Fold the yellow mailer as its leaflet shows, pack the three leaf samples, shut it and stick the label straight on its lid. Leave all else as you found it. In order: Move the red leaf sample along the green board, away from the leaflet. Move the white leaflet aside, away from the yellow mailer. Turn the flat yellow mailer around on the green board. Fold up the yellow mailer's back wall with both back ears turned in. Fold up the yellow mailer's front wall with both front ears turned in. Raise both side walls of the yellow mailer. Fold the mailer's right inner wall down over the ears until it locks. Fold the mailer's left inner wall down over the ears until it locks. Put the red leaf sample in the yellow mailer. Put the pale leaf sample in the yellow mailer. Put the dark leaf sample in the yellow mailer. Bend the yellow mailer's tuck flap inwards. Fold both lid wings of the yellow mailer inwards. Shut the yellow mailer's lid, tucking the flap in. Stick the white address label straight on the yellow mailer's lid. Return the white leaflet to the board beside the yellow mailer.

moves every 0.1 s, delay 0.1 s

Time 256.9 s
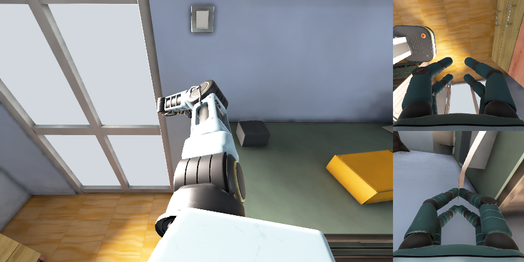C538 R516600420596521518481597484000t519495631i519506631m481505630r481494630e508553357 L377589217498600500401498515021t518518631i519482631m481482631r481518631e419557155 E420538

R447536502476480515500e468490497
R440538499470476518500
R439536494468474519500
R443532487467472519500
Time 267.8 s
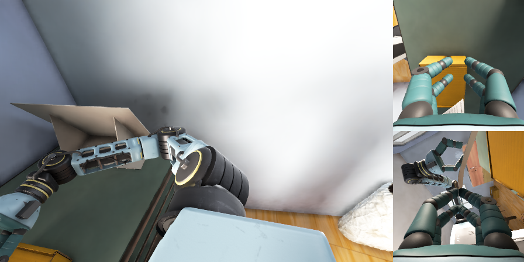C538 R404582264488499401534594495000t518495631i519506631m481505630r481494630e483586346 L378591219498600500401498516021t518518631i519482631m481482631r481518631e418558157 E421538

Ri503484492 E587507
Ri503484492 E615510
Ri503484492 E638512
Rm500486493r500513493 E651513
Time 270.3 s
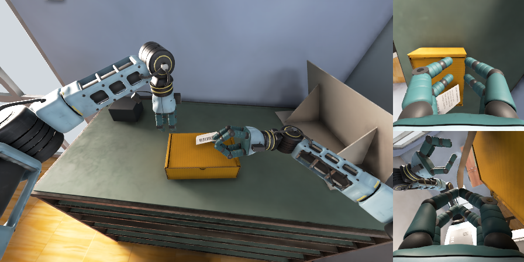C545 R515591330400498494501593462000t518495630i519506630m481505629r481494629e610587267 L477592351500600506497494600021t518518631i519482631m481482631r481518631e419554301 E500545

R502508495485500499500t500510496 L523509503
R503506495485500499500t500511496i502484493m500486493r500514494 L521508503503500500500
Ri502484493 L514505501
R500501498495500500500i502483492
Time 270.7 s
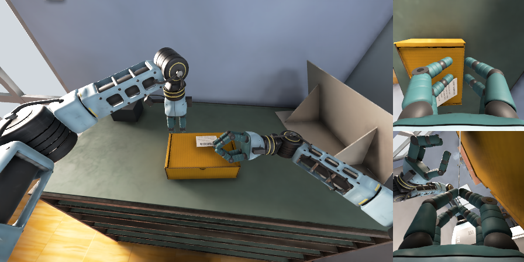C545 R516594328400498494501585448000t518495630i519506631m481505630r481494630e610587266 L485595353499600509497491600021t518518631i519482631m481482631r481518631e425555302 E500545

Ri502483492
Ri502483492
Ri502483492
Ri502483492
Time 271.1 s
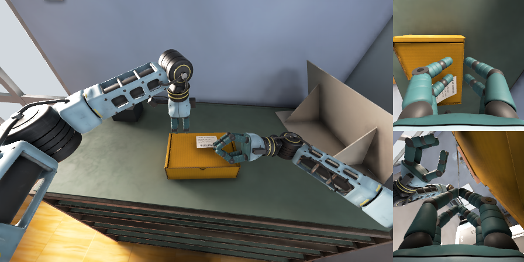C545 R517595328400498494501583444000t518495631i519506631m481505630r481494630e611587266 L486596353499599510497490599021t518518631i519482631m481482631r481518631e426555302 E500545

Ri502483491
R500500499498500500500i502483491 L505500499501500500500
R500501499492500499500i502483491 L521501499502500500500
R500502499486500499500i501483491 L537503499503500500500
R500503499482500499500i501483491 L545505498504500500500
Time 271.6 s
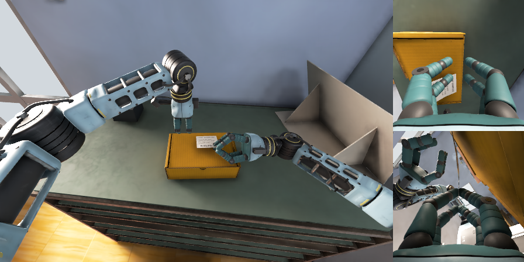C545 R517595328400498495502580440000t518495631i519506631m481505630r481494630e611587266 L490596353499599511497489599021t518518631i519482631m481482631r481518631e428555303 E500545

R500504499481500500500i501483491 L545508498504500500500
R499504500481500500500i501483491 L540511498504500499500
R499503500483500499500i501483491 L532513498504500499500
R499502500488500499500i501483491 L519512498
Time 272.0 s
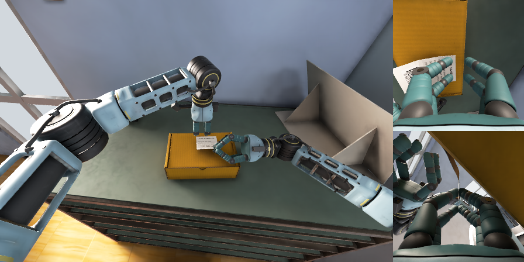C545 R517596328400497495502565424000t518495631i519506631m481505630r481494630e611586266 L505599353499599515497485599021t518518631i519482631m481482631r481518631e440555304 E500545

Ri501483491 L509511498
Ri501483491 L502510498
R499499499i501483491 L499510499
Ri501483491 L499510499
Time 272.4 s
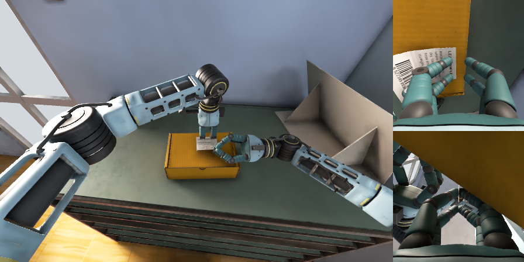C545 R517597329400497495502559419000t518495631i519506631m481505630r481494630e611586266 L509603353499599517497483599021t518518631i519482631m481482631r481518631e444556304 E500545

Ri501483491 L499509499
L499506499
hold
hold
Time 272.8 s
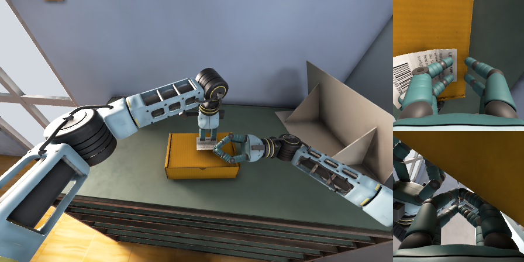C545 R517597329400497495502559419000t518495631i519506631m481505630r481494630e611586267 L509605353499599517497483599019t518518631i519483630m481483630r481518631e444558304 E500545

Rt500510495i501485492m500487494r500513494
Rt500504498i500493497m500494498r500506498 Li500498501m500498501
Rt500499500i500501500m500501500r500499500
Rt500497500i500503500m500502500r500497500 Li500497502
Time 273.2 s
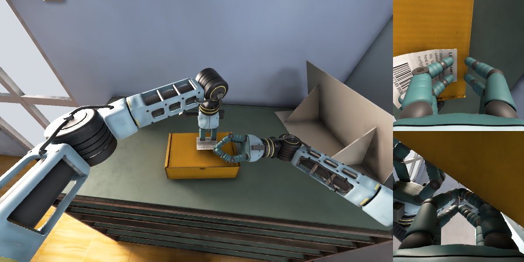C545 R517597329400497495502559419000t518494631i519506631m481506631r481494630e611586267 L509605353499599517497483599019t518518631i519483630m481483630r481518631e444558304 E500545

Rt500496500i500505500m500504500r500496500 Lm500497502
Rt500488500i500512500m500510500r500490500
Ri500513499r500492500 Li500496502
Ri500512499m500507500r500494500 Lm500496502
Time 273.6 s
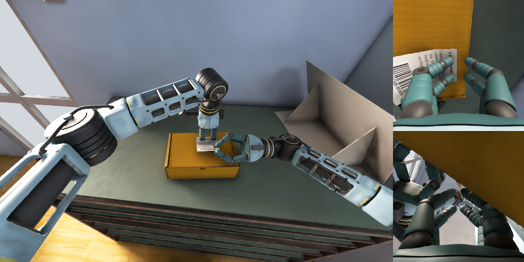C545 R517597329400497495502559419011t518486631i519513631m481512631r481487631e611586267 L509605353500599517497483599019t518518631i519483631m481483631r481518631e444558304 E500545

R499499499t500498500i500509500
Rm500502500r500498500
Li500496501
Lm500496501
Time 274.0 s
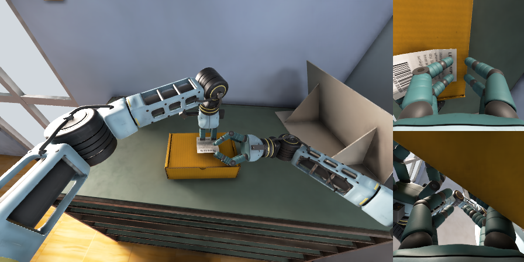C545 R517597329400497495502559419022t518482631i519520630m481517631r481483631e611586267 L509605353500599516497484599019t518518631i519483631m481483631r481518631e444558304 E500545

Ri500503501 Li500495501
R500498498i500502501
Ri500501501 Lm500495502
R500497497i500500501 Li500495502
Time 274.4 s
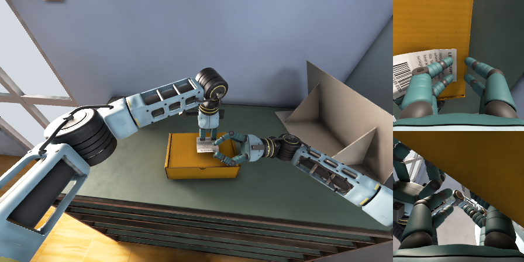C545 R517597329400497495502559419023t518482631i519521631m481518631r481482631e611586267 L509605353500599517497483599020t518518631i519483631m481483631r481518631e444558304 E500545

R501497497i500500501
R501497497i500498500
R501498498i500497500
hold
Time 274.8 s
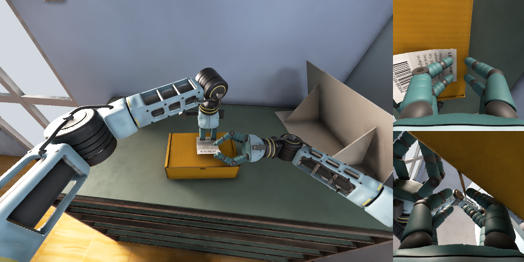C545 R517596328400497495502559419023t518482631i519521632m481518631r481482631e611586266 L509605353500599517497483599020t518518631i519483631m481483631r481518631e444558304 E500545

hold
Li500494502
Lm500494502
hold
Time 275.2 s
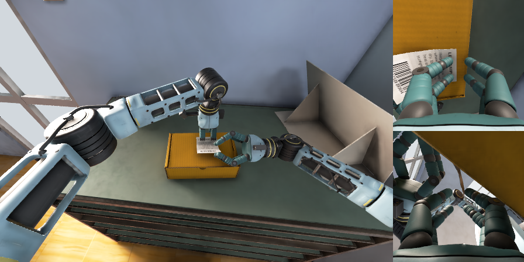C545 R517596328400497495502559419021t518482631i519519632m481518631r481482631e612585266 L509605353500599517497483599020t518518631i519483631m481483631r481518631e444558304 E500545

hold
hold
hold
R499500500
hold
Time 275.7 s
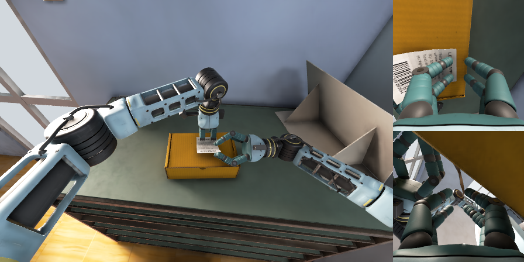C545 R517596328400497495502559419021t518482631i519519632m481518631r481482631e612585266 L509605353500599517497483599020t518518631i519482631m481482631r481518631e444558304 E500545

Li500493502
hold
Lm500494502
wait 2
R502499496 Lm500493502
R504499492501500500500
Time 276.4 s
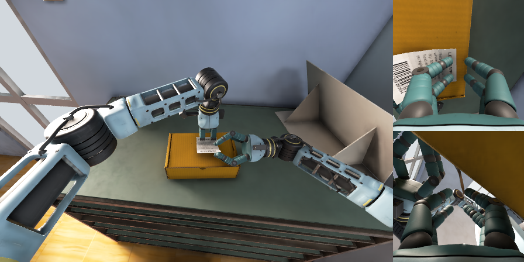C545 R517596328400497495502559419021t518482631i519519632m481518631r481482631e611585266 L509605353500599517497483599020t518518631i519482631m481482631r481518631e444558304 E500545

R507498489502500500500
R509498489503500500500
R513498489504500500500 Li500493503
R516497491505500500500
